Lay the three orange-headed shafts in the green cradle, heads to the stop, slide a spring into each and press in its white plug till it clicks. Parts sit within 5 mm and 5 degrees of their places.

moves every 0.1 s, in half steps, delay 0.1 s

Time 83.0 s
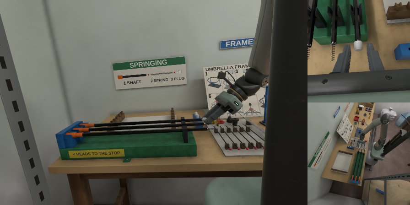C513 R544555396424565508510500599028e580441344

R505476507
R511458513500498496500
R516446520501496490500
R509462525505490478500
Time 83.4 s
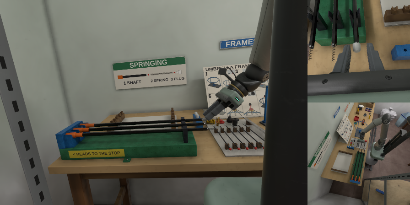C513 R546549398425566507509499600028e579438337

R500486532508484467500
R491502539509482455500
R491508543510480449500
R491510545512478445500
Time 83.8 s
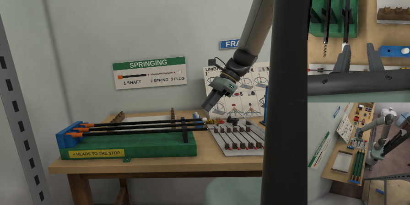C513 R546546406446584504496493600028e575438335

R492510547512478445503
R492506547512478445500
R492506549513478443500
R492504549513476443500
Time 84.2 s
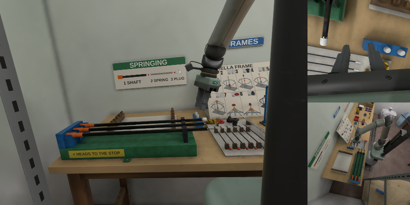C513 R544547416484599506475490596031e568439340

R494504550512476445500
R495502546512480447500
R495500542511482453500
R496500532508486465500
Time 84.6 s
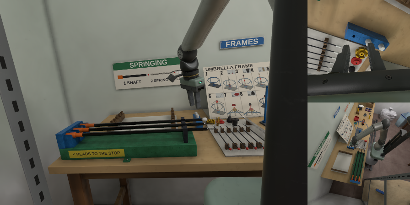C513 R542548427522596515457496590031e556444347

R498500520505490476500
R499500508503496488500
hold
R502500500500500498500
